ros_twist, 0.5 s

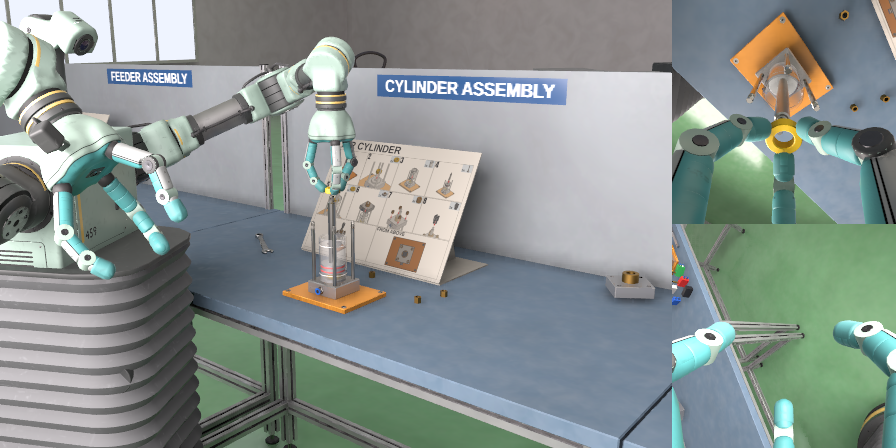R 444 -481 308, 65 -11 -75, -74 13 -66, 86, tips 0 -51 147, 45 25 147, -45 25 147. L 480 217 230, 0 0 -100, 60 80 0, 23, tips 0 20 146, 17 -10 146, -17 -10 146. Base. Camera 804 -1148 504, -22 94 -24, 97 22 -2

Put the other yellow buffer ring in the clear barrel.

right_twist: {linear: {x: 0.000, y: 0.000, z: 0.000}, angular: {x: 0.00, y: 0.00, z: 0.00}}
right_gripper: {position: 0.086}
right_thumb: {thumb_x: 0.000, thumb_y: 0.000, thumb_z: 0.000}
right_index: {index_x: 0.000, index_y: 0.000, index_z: 0.000}
right_middle: {middle_x: 0.000, middle_y: 0.000, middle_z: 0.000}
left_twist: {linear: {x: -0.004, y: 0.002, z: -0.047}, angular: {x: -0.01, y: 0.00, z: 0.00}}
left_gripper: {position: 0.009}
left_thumb: {thumb_x: 0.000, thumb_y: 0.000, thumb_z: 0.000}
left_index: {index_x: 0.000, index_y: 0.000, index_z: 0.000}
left_middle: {middle_x: 0.000, middle_y: 0.000, middle_z: 0.000}
cmd_vel: {linear: {x: 0.000, y: 0.000}, angular: {z: 0.000}}
